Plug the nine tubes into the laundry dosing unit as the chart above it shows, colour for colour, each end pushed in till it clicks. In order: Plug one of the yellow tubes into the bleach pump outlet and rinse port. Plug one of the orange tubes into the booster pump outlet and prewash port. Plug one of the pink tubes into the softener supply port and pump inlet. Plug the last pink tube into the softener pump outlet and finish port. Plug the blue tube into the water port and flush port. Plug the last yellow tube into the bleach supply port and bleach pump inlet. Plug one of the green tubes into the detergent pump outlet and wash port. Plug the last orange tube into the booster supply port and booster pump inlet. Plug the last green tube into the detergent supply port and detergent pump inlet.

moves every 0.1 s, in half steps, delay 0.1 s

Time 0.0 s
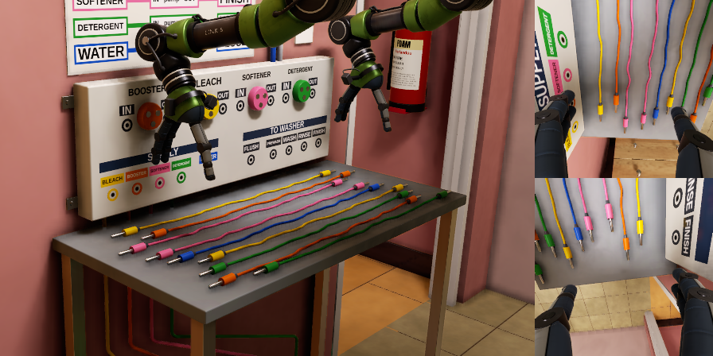C517 R568591707500600500428500570126t500425646i512574647m488574647e614505663 L466591590500600500572500431126t500575645i512426647m488426647e527506566

R504498498 L504498498
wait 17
Rt500501500i500499500m500499500 Lt500499500i500501500m500501500
R508502498502500502500t500509500i500491500m500491500 L508502500502500502500t500491500i500509500m500509500
R516510499504500506500t500512500i500488500m500488500 L514506499504500504500t500488500i500512500m500512500
R534520500505498510500t500511499i500489499m500489499 L528516499508502508500t500489500i500511500m500511500
R550526496507498514500t500510499i500490499m500490499 L544524498511502511500t500489500i500511500m500511500
R569528491511498519500t500511500i500489500m500489500 L562526497513504515500t500489500i500511500m500511500
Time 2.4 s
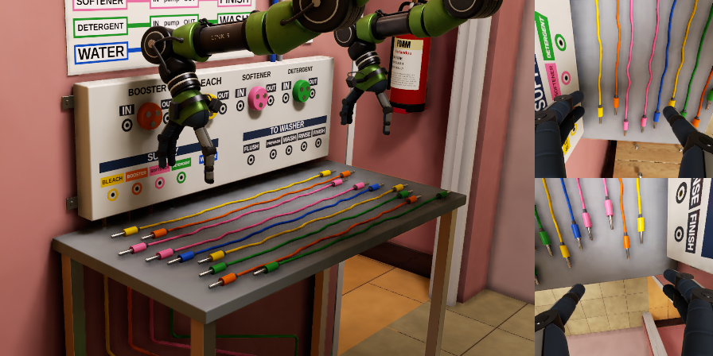C517 R573594707495600503428495569102t500439645i512559647m488559647e621512659 L470594591496600504571505430103t500561646i512440647m488440647e534513563

R581524484513498521500t500512500i500488500m500488500 L574522494517504517500t500489500i500511500m500511500
R589514476515496521500t500512500i500488499m500488499 L583514490517504517500t500489500i500511500m500511500
R594504469517496521500t500512495i500488494m500488494 L589504486519504517500t500489497i500511496m500511496
R594490459517496519500t500512490i500487489m500487489 L593492481517504517500t500489492i500511491m500511491
R595478451517496517500t500513485i500487486m500487486 L597480477519504517500t500488486i500513485m500513485
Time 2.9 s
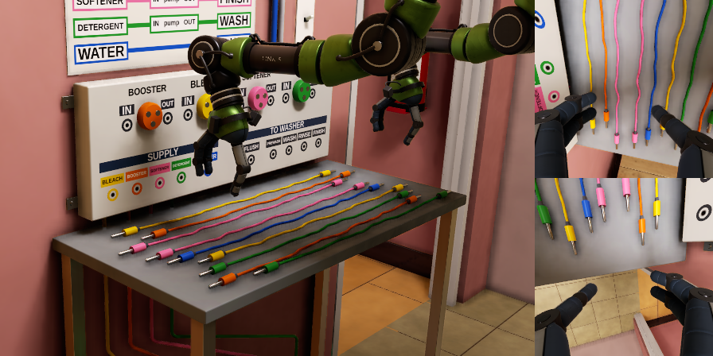C517 R592597702479597514429475565063t500459641i512539641m488539641e644528639 L488597589483597517567524430067t500543643i512459643m488459643e561528550

R595464445519496517500t500512489i500489490m500489490 L601464475519504517500t500488487i500512488m500512488
R595454441519496515500t500511493i500490494m500490494 L601454473519506517500t500489491i500511492m500511492
R587446438517496515500t500510497i500491498m500491498 L597446473517506515500t500489496i500510497m500510497
R575444442515496511500t500506499i500494499m500494499 L585446474513504513500t500491499i500506499m500506499
R554454455512496509500t500505500i500495500m500495500 L563456481509504510500i500505500m500505500
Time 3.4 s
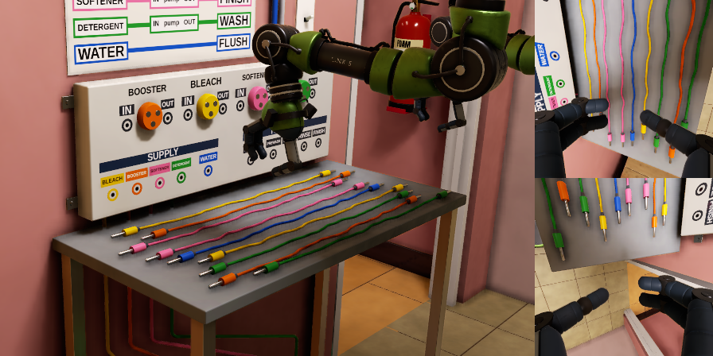C517 R612587689467591526431458559031t500475629i512523630m488523630e664532613 L510587583472591531561541432032t500525630i512476630m488476630e589532535

R534468470508498504500t500503499i500498499m500498499 L541468488508502506500t500499500i500501500m500501500
R517482487t500511495i500492497m500492497 L520484493t500493496i500506498m500506498
R506492496502500500500t500504498i500497499m500497499 Lt500498500i500503500m500503500
Rt500510495i500492497m500492497 Lt500493497i500505498m500505498
Rt500496503i500502502m500502502 L500498500t500501501i500499501m500499501
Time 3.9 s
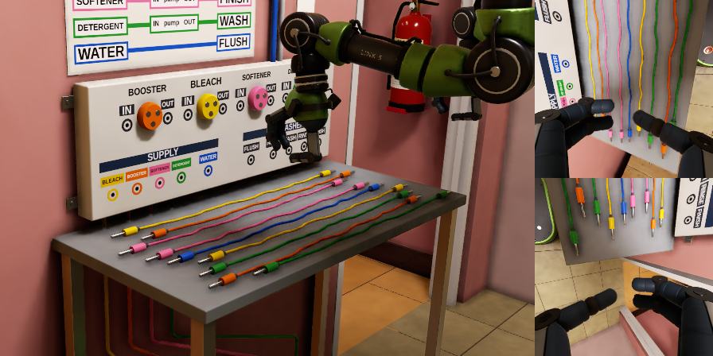C517 R616583686465589529431455556016t500484626i512517628m488517628e668531606 L515583582470589534559545433021t500519628i512481630m488481630e596531531

Lt500502501i500499501m500499501
L502498498
hold
R502498496
L502498496
hold
